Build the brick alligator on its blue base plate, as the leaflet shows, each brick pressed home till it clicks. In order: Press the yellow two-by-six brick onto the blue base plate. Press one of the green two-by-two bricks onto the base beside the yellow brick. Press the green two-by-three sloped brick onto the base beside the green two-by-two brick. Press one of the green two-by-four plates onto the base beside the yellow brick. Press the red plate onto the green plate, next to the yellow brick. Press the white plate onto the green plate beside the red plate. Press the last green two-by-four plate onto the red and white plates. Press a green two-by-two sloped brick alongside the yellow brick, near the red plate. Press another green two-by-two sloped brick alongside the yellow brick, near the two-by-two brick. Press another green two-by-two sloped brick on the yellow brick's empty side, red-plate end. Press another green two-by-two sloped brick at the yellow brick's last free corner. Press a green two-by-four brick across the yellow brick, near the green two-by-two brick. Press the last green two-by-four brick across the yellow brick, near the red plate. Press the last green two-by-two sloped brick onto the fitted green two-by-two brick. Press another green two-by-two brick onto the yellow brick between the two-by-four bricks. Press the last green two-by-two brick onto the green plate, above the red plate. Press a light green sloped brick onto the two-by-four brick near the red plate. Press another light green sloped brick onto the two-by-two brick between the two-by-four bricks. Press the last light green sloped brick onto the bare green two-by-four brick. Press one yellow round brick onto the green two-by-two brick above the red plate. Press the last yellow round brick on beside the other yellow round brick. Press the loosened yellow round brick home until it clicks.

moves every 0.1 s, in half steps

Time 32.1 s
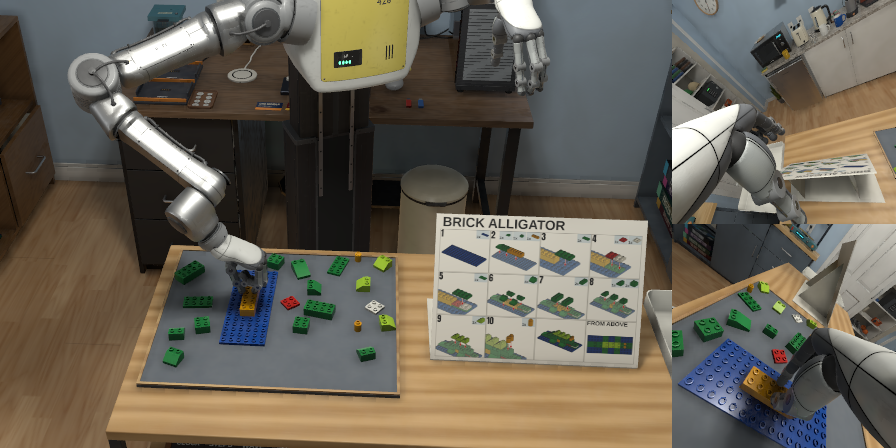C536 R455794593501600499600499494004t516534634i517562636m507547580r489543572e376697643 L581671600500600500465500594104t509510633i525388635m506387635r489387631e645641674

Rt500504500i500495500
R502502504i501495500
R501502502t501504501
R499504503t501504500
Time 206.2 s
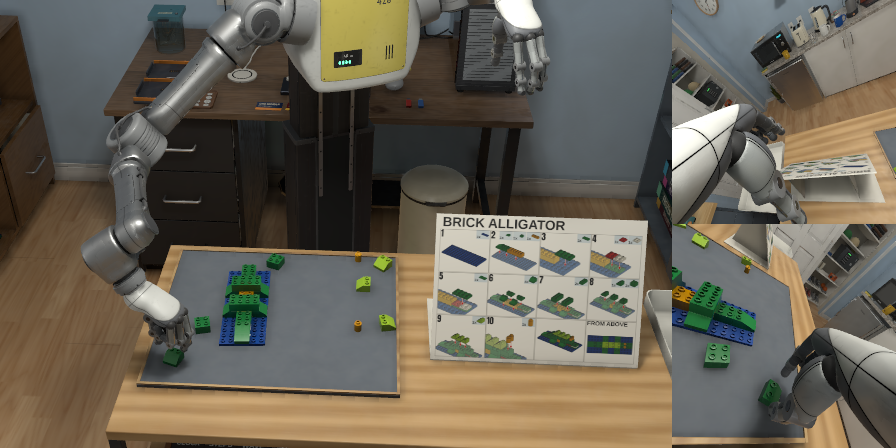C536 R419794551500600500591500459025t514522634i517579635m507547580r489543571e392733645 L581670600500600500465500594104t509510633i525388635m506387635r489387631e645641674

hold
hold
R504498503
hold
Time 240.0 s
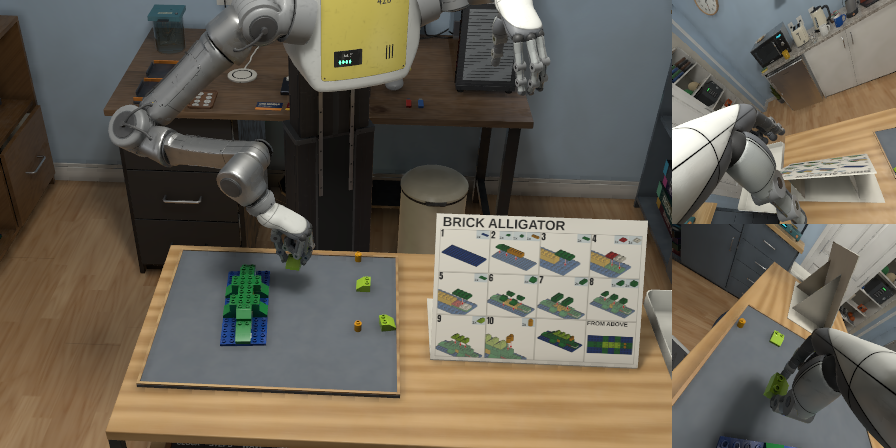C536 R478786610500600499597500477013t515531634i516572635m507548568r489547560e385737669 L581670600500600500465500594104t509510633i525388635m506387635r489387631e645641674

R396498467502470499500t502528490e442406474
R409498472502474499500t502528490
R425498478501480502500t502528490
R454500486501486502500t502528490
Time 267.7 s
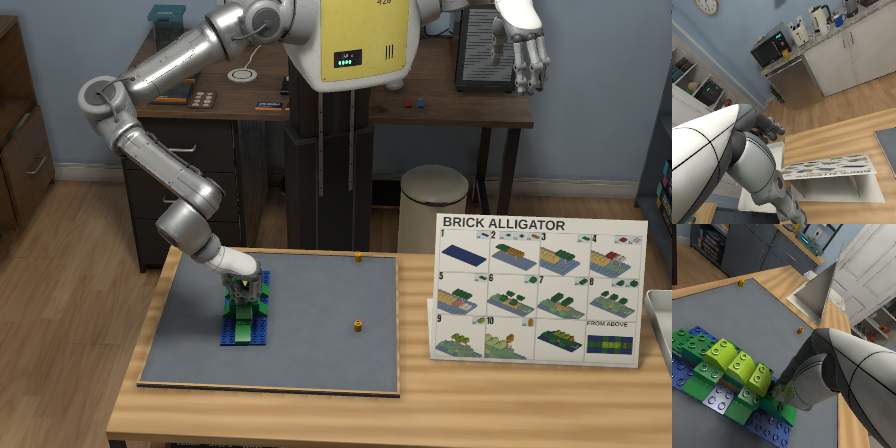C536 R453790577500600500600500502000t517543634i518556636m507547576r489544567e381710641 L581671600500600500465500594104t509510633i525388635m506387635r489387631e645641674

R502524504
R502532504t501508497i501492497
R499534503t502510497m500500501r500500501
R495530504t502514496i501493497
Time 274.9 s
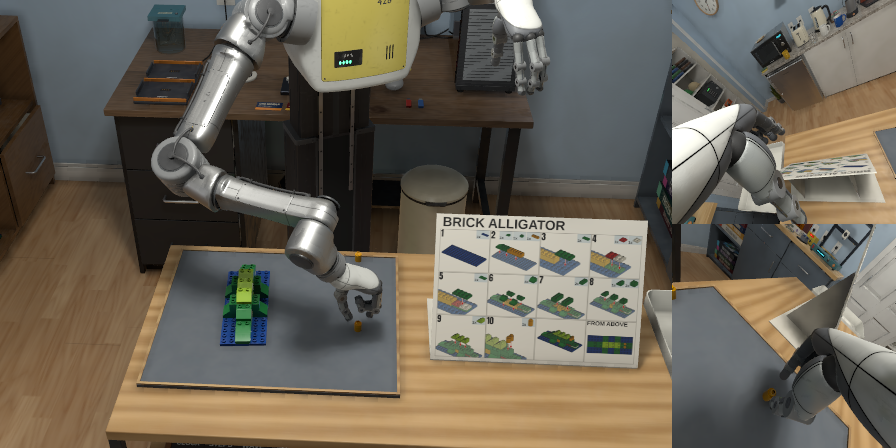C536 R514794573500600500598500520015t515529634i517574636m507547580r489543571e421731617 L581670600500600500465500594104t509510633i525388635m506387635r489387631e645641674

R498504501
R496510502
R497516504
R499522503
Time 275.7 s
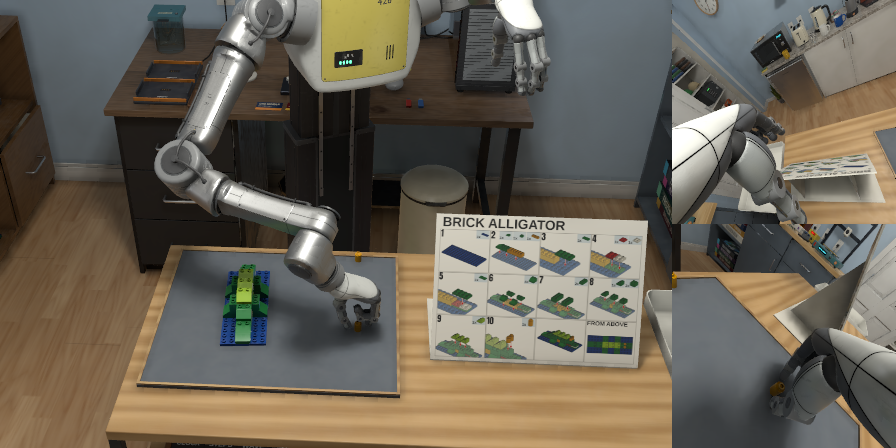C536 R514801573500600500598500520015t515529634i517574636m507547580r489543571e422734618 L582671600500600500465500594104t509510633i525388635m506387635r489387631e645641674

Rt501504500i500495500
Ri500495500
Ri500494500
Rt500503501i500494500
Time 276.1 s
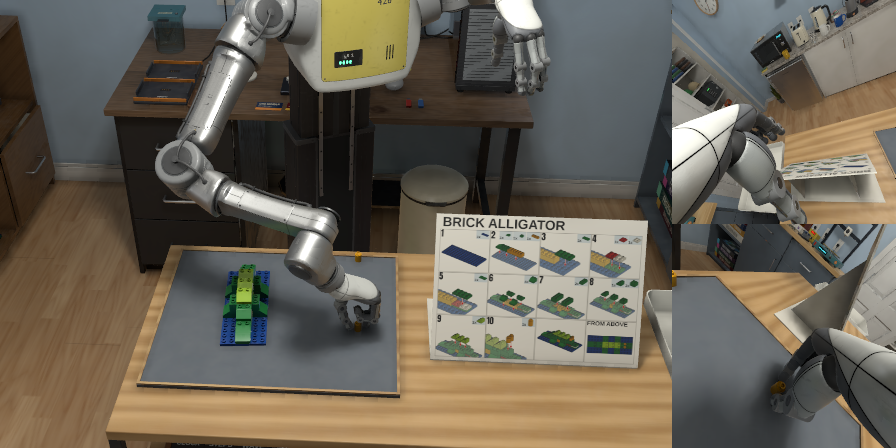C536 R514801573500600500598500520009t516533634i517569636m507547580r489543571e422734618 L582671600500600500465500594104t509510633i525388635m506387635r489387631e645641674

Ri500494500
Rt501504500i501494500
Rt501506500i500498500
Rt501507498i501493497
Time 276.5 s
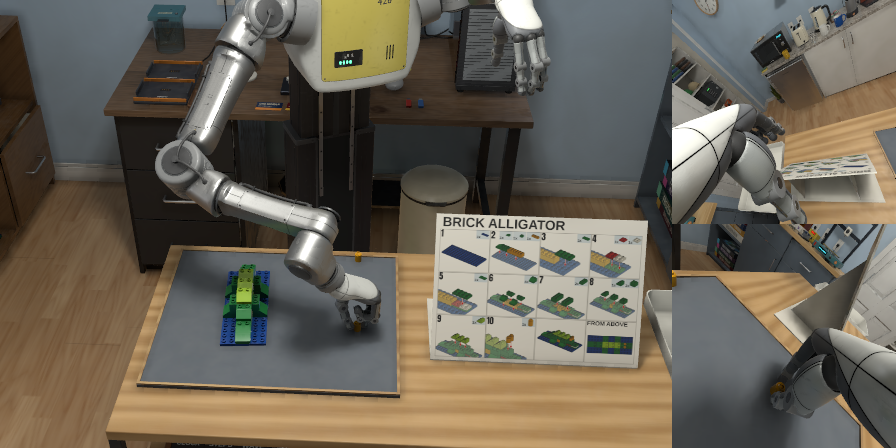C536 R514801573500600500598500520004t516535635i517564637m507547580r489543571e422734618 L582671600500600500465500594104t509510633i525388635m506387635r489387631e645641674

Rt503516495i503482493m500500497r500501497
Rt505525490i505472487r500500497
Rt506528488i506470486m500500496r500500497
R499496503m500500497r500500497
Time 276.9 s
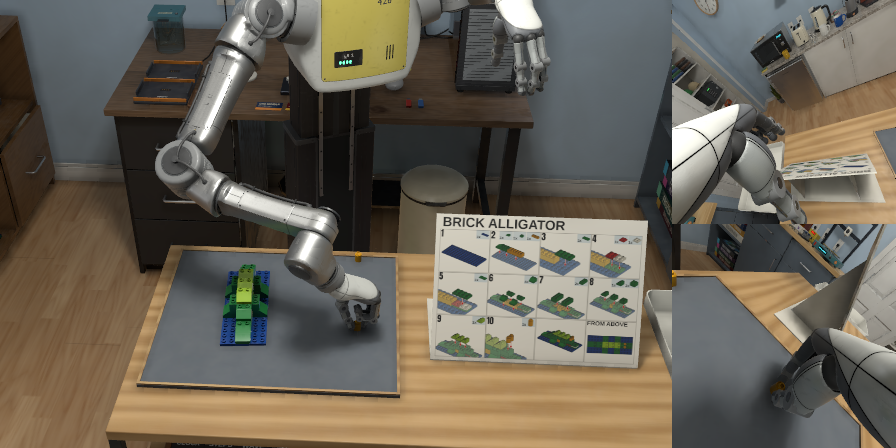C536 R514801573500600500598500520002t516537634i518563636m507547577r489544569e422734618 L582671600500600500465500594104t509510633i525388635m506387635r489387631e645641674

R494484507t503527489i505470486m500500497r500500497
R485470511t503527489m500500497r500500497
R461456525t503527489m500500497r500501497
R436448539500498500500t503528488m500500497r500501497
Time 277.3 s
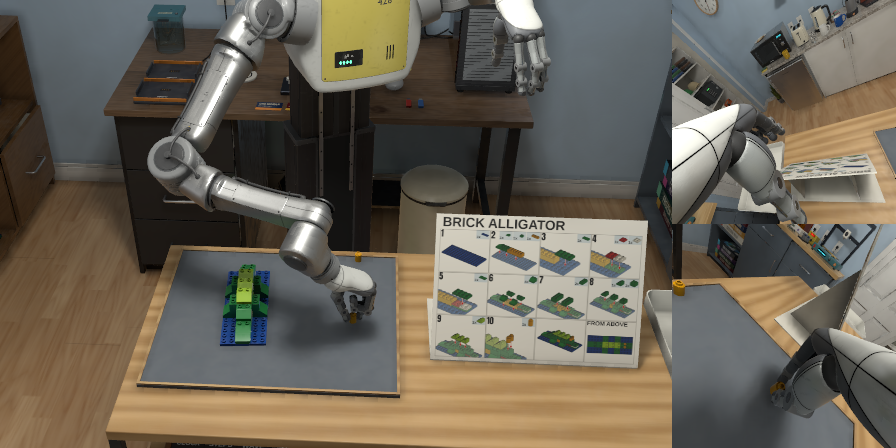C536 R510795575500600499598500520002t516537634i517562636m507548573r489544565e416731620 L582671600500600500465500594104t509510633i525388635m506387635r489387631e645641674

R416444553502496499500t503528488m500500497r500501497
R403442561502496499500t503528488m500500497r500501497
R397452564503496501500t503527489m500500497
R397468564503496501500t503527489m500501497r500501499
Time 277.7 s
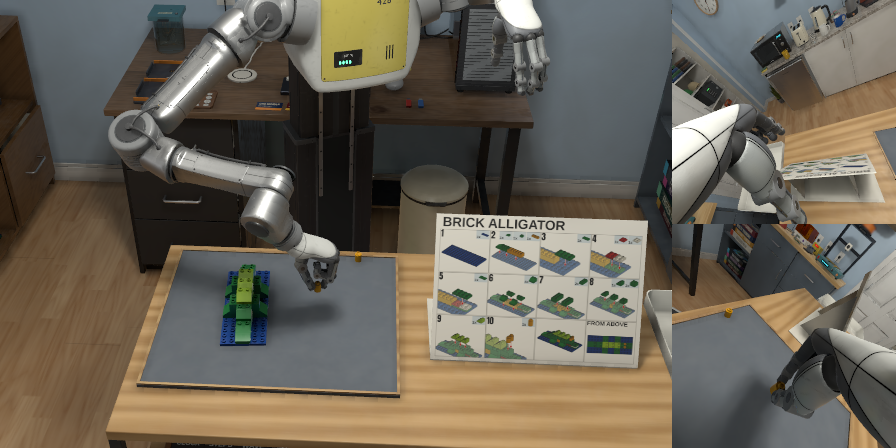C536 R490784587500600499597500522002t516537634i517562636m507548570r489545561e396720629 L581670600500600500465500594104t509510633i525388635m506387635r489387631e645641674

R397484564503496501500t503527489r500501499
R397494564500496500500t503527489
R397500564500496500500t503527489
R399502563503496501500t503527489
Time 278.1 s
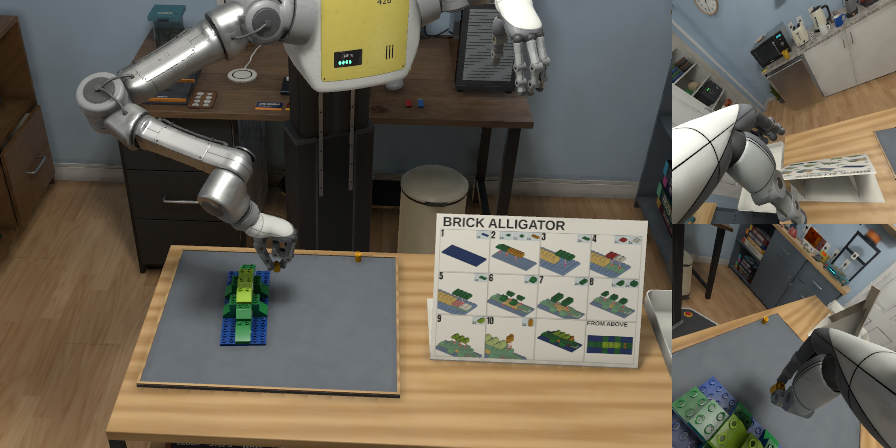C536 R467782600501600499597500525002t516537634i517562636m507549568r489546560e378705644 L581671600500600500465500594104t509510633i525388635m506387635r489387631e645641674

R410510558503496501500t503527489
R427520547t503527489
R455524530501498502500t503527489
R478520515t503527489
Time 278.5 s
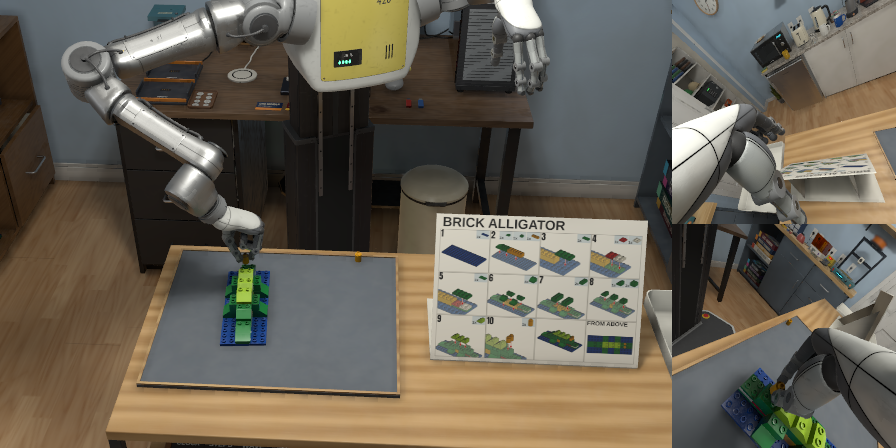C536 R452786610500600499596500527002t516537634i517562636m507549568r489546560e371695653 L581670600500600500465500594104t509510633i525388635m506387635r489387631e645641674

R493510508t503527489
Rt503527489
R501498502t503527489
Rt503527489
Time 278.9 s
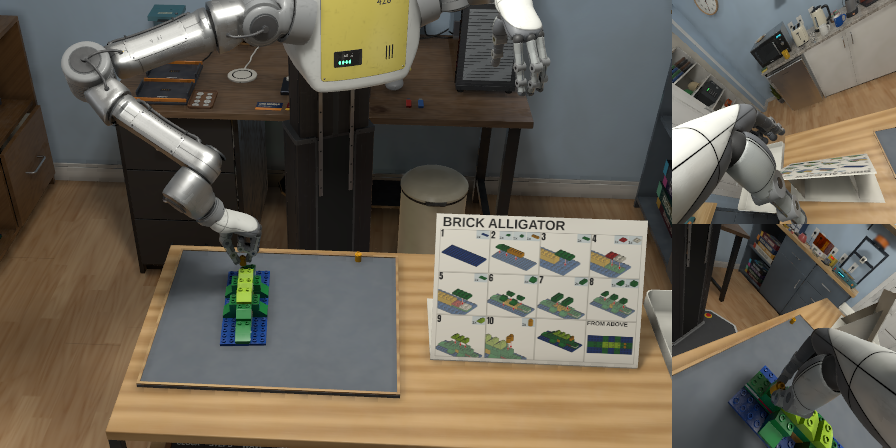C536 R450787611500600500596500527002t516537634i517562636m507549568r489546560e371695653 L581671600500600500465500594104t509510633i525388635m506387635r489387631e645641674

Rt503527489
R502500499501500497500t503527489
R503504496499500494500t503527489
R502504499t503527489
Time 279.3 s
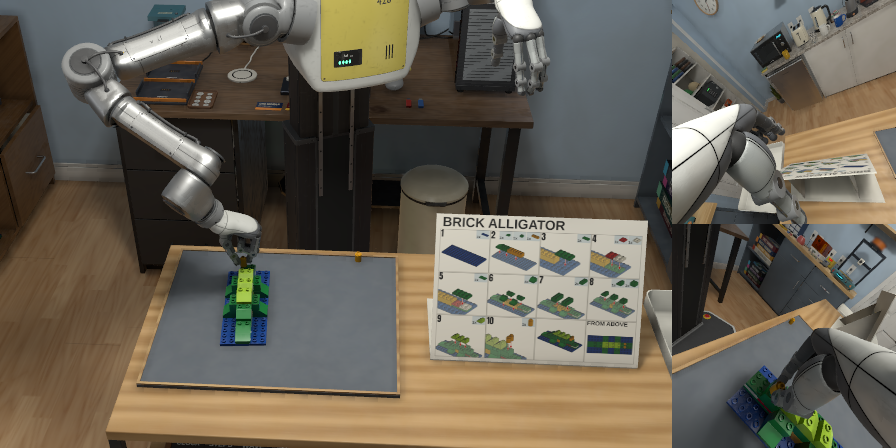C536 R451788610502600500596498527002t516537634i517562636m507549568r489546560e371696653 L581671600500600500465500594104t509510633i525388635m506387635r489387631e645641674

R501504502t503527489
R502506504t503527489
R502506504t503527489
Rt503527489
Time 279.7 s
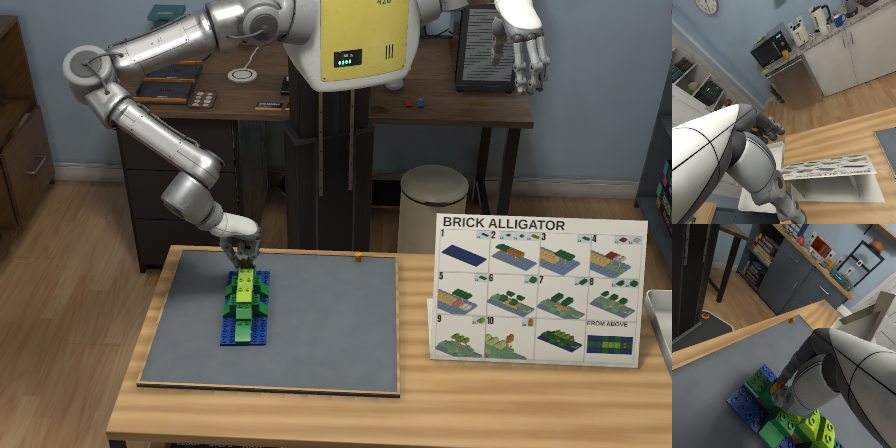C536 R451789610503600500596498527002t516537634i517562636m507549568r489546560e371697653 L581671600500600500465500594104t509510633i525388635m506387635r489387631e645641674

R501502502t503527489
Rt503527489
Rt503527489
Rt503527489
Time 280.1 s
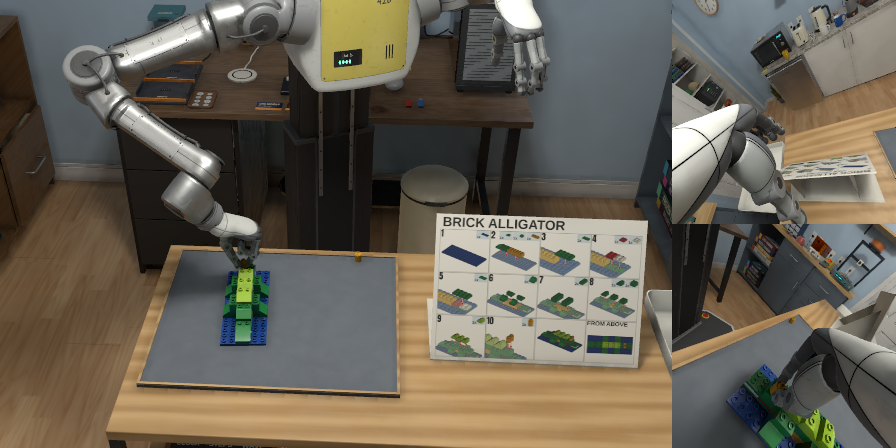C536 R451789610503600500596498527002t516537634i517562636m507549568r489546560e371697653 L581671600500600500465500594104t509510633i525388635m506387635r489387631e645641674

R499500503t503527489
R499498503t503527489
R499498503t503527489
R499498503t503527489
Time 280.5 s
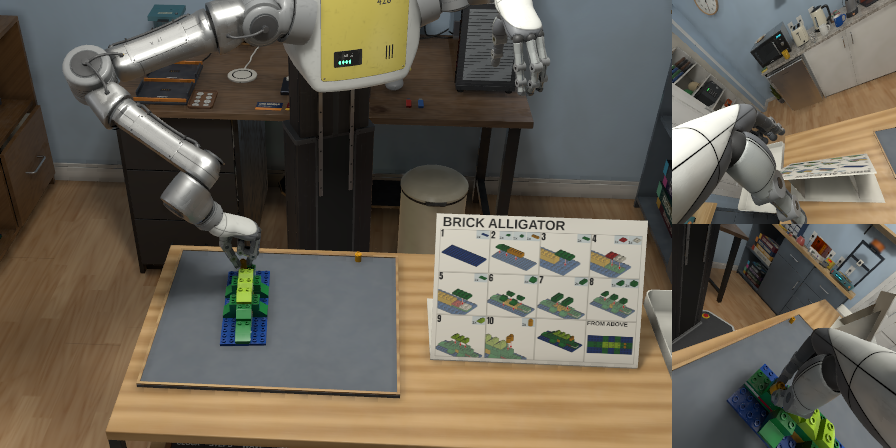C536 R451789610503600500596498527002t516537634i517562636m507549568r489546560e371697653 L581671600500600500465500594104t509510633i525388635m506387635r489387631e645641674

R499500503t503527489
R501504502t503527489
R501508502t503527489
R501510502t503527489
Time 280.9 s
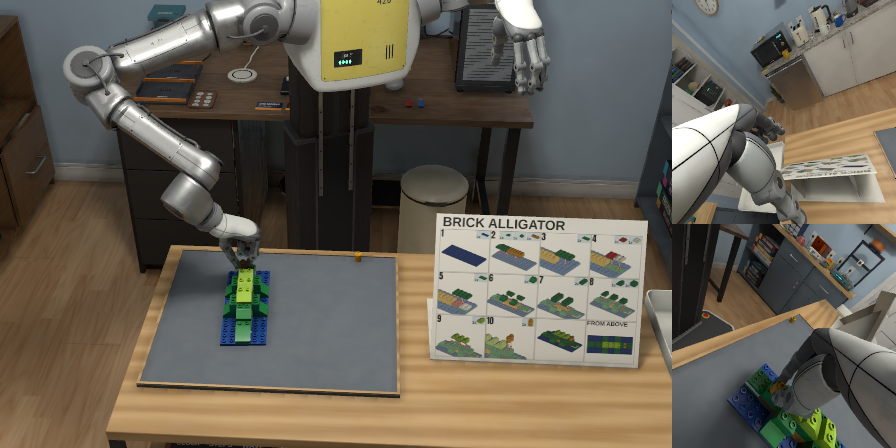C536 R451790610503600500596498527002t516537634i517562636m507549568r489546560e371698654 L581670600500600500465500594104t509510633i525388635m506387635r489387631e645641674

R501512502t503527489
R499514503t503527489
R499514503t503528488
Rt503528488
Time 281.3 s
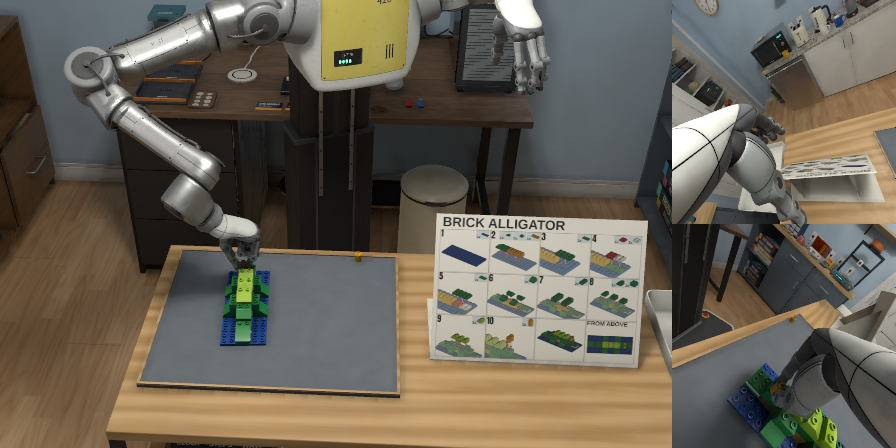C536 R451790610503600499596497528002t516537634i517562636m507549568r489546560e372699654 L582670601500600500465500594104t509510633i525388635m506387635r489387631e645641674

Rt503528488
Rt503528489
Rt503528489
R499506503t503528489
R499498503t502522492i504478491
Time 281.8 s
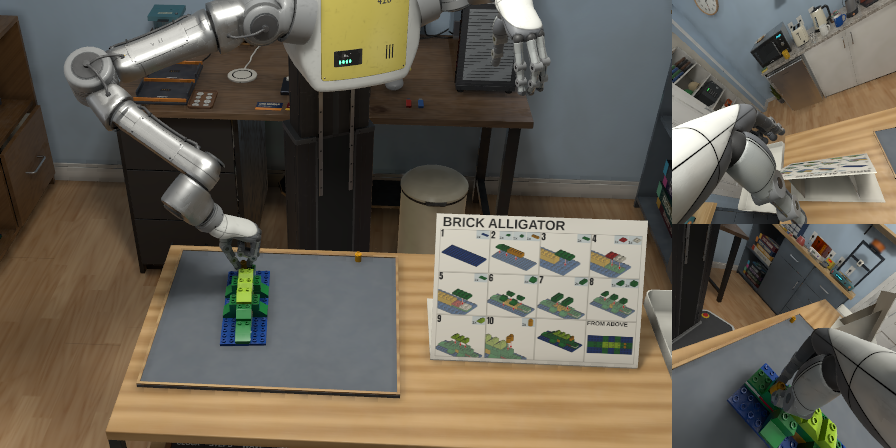C536 R451790610503600500596497528002t516537634i517562636m507549568r489546560e372698654 L582671600500600500465500594104t509510633i525388635m506387635r489387631e645641674

R499496503t500507498i501492498
R499498503500500500500t500499500i500499500
Ri501500500
Rt500499500
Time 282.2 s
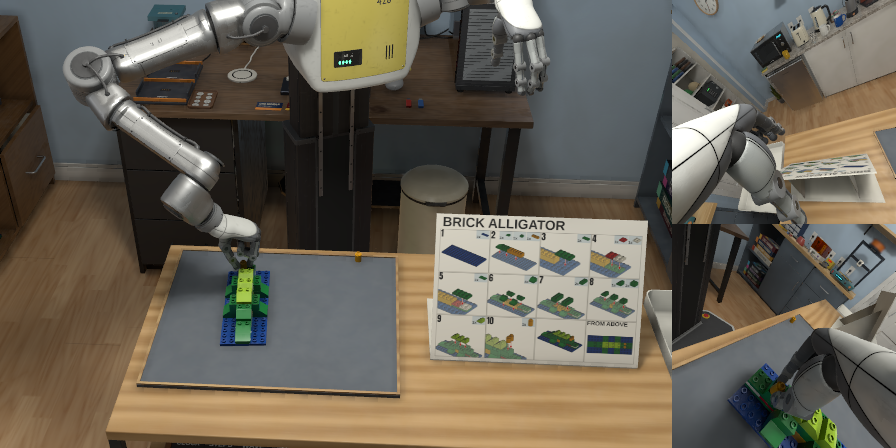C536 R451790610503600500596497528005t516535634i517564637m507549568r489546560e371698654 L581670600500600500465500594104t509510633i525388635m506387635r489387631e645641674

Rt500499500i500500499
R501498502t499497500i499502499
Rt499494500i499506499m500499503r500499503
Rt499496500i499506499m500499505r500498506
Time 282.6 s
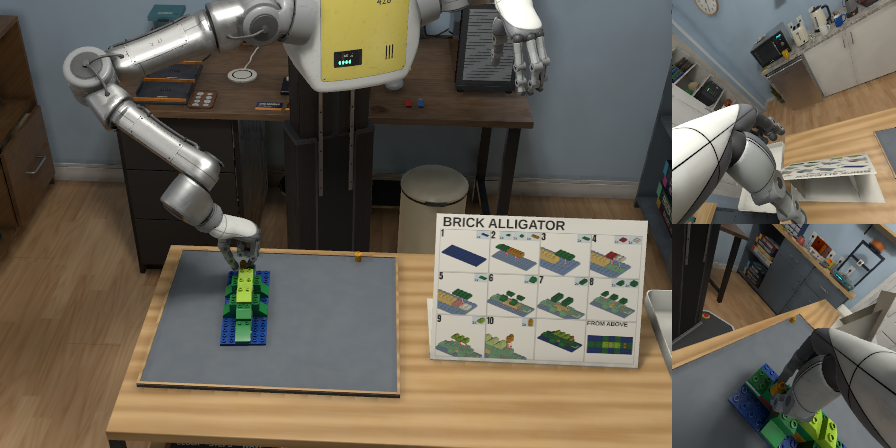C536 R450790610503600500596497528011t515531634i517568635m507548569r489546562e371698654 L581671600500600500465500594104t509510633i525388635m506387635r489387631e645641674

Rt500499500i499503500m500499508r500497507
R501496502m500500505r500498507
R501484502t500502500i500499500m500501504r500499505
R504472503t500499500i500501500m500500502
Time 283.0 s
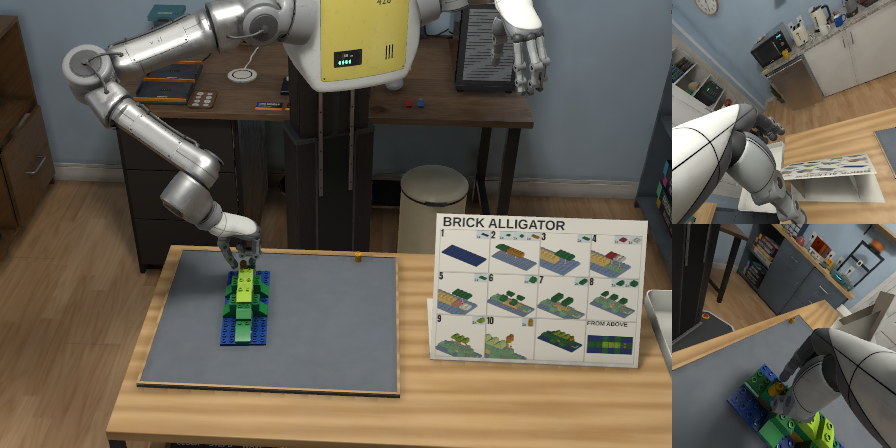C536 R450788610503600500596497527011t515531634i516570635m507548576r489543570e371697654 L581671600500600500465500594104t509510633i525388635m506387635r489387631e645641674

R509468505500496500500m500500502
R518474509500486500500m500500502r500500501
R548484517500468500500m500500502
R580494529501450502500m500500502
